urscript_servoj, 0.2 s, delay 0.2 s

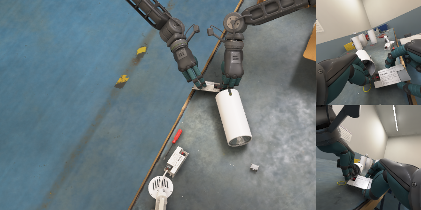R joints 37 8 -94 69 -74 -33 146, 471 197 34, 35 65 -67, 70 29 65, 34, tips 15 22 124, 24 71 125, 7 71 125, -10 43 56. L joints 22 58 -73 112 -21 -68 121, 457 276 31, 36 -5 -93, -81 -51 -29, 0, tips 13 -43 124, 17 -51 125, 6 -44 65, -10 -43 57. Torso joints 409. Base. Camera 1242 498 1352, -42 -27 -87, -42 90 -8
servoj([0.6525, 0.1383, -1.6386, 1.2012, -1.2954, -0.5708, 2.5413]) # right
rq_move(164) # right
set_thumb([0.015, 0.022, 0.124]) # right
set_index([0.024, 0.071, 0.125]) # right
set_middle([0.007, 0.071, 0.125]) # right
set_ring([-0.010, 0.043, 0.056]) # right
servoj([0.3842, 1.0089, -1.2749, 1.9600, -0.3604, -1.1833, 2.1035]) # left
rq_move(255) # left
set_thumb([0.013, -0.043, 0.124]) # left
set_index([0.017, -0.051, 0.125]) # left
set_middle([0.006, -0.044, 0.065]) # left
set_ring([-0.010, -0.043, 0.057]) # left
set_torso([0.409])
set_base([0.000, 0.000, 0.0000])

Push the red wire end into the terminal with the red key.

servoj([0.6528, 0.1373, -1.6391, 1.2008, -1.2945, -0.5692, 2.5391]) # right
rq_move(204) # right
set_thumb([0.018, 0.051, 0.115]) # right
set_index([0.022, 0.056, 0.121]) # right
set_middle([0.006, 0.058, 0.120]) # right
servoj([0.3847, 1.0068, -1.2748, 1.9606, -0.3604, -1.1829, 2.1038]) # left
set_thumb([0.016, -0.056, 0.120]) # left
set_index([0.019, -0.039, 0.120]) # left
set_middle([0.006, -0.044, 0.064]) # left
set_base([0.000, 0.000, -0.0003])
